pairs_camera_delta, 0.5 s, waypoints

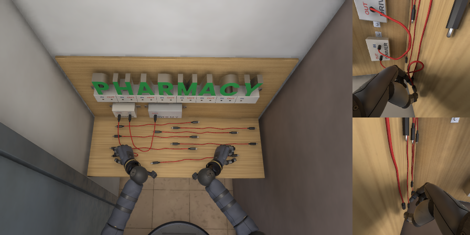R 263 173 1293, 81 12 57, -9 -94 33, 17, tips 15 24 125, 16 69 125, 6 44 74, -10 40 66, -21 39 59. L -274 179 1297, -72 21 66, -5 94 -35, 11, tips 15 -29 124, 15 -66 125, 6 -44 74, -10 -40 66, -22 -39 60. Base. Camera 1287, 0 -39 -92

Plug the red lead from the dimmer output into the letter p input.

R: position x=+0 y=+0 z=+0 thumb thumb_x=+0 thumb_y=+0 thumb_z=+0 index index_x=+0 index_y=+1 index_z=+0 middle middle_x=+0 middle_y=+0 middle_z=+0 ring ring_x=+0 ring_y=+0 ring_z=-1 little little_x=+0 little_y=+0 little_z=+0 | L: position x=+0 y=+0 z=+4 rotation rx=-1.2 ry=+6.2 rz=-3.0 grip=+1 thumb thumb_x=+0 thumb_y=+0 thumb_z=+1 index index_x=+0 index_y=+0 index_z=+0 middle middle_x=+0 middle_y=+0 middle_z=+0 ring ring_x=+0 ring_y=+0 ring_z=+0 little little_x=+0 little_y=+0 little_z=+0 | base forward=+0 left=+0 turn_left=+0.0
